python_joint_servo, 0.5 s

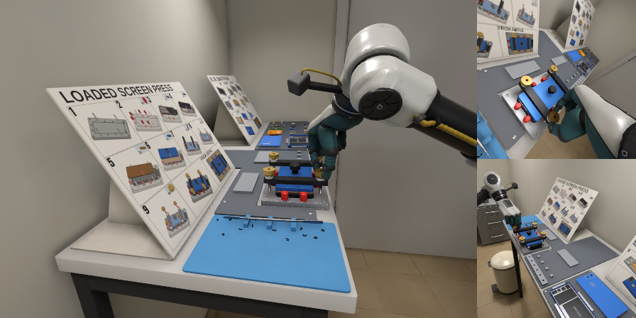R joints 47 -5 76 -42 -106 67, 582 -296 60, 1 1 -100, 18 -98 -1, 10, tips 15 29 124, 16 63 125, 6 45 63, -10 42 56, -22 42 51. Torso joints 273. Base. Camera 719 171 240, 5 -95 -31, -100 -4 -6
arm.servo_j([0.827, -0.081, 1.322, -0.729, -1.852, 1.163])
arm.gripper.move(0.010)
arm.move_thumb(0.015, 0.029, 0.124)
arm.move_index(0.016, 0.063, 0.125)
arm.move_middle(0.006, 0.045, 0.063)
arm.move_ring(-0.010, 0.042, 0.056)
arm.move_little(-0.022, 0.042, 0.051)
torso.move(0.273)
base.move(0.000, 0.000, 0.000)

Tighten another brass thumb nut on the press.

arm.servo_j([0.902, -0.087, 1.173, -0.771, -1.956, 1.389])
arm.gripper.move(0.000)
arm.move_thumb(0.018, 0.046, 0.119)
arm.move_index(0.018, 0.045, 0.119)
arm.move_ring(-0.010, 0.043, 0.056)
arm.move_little(-0.021, 0.041, 0.052)
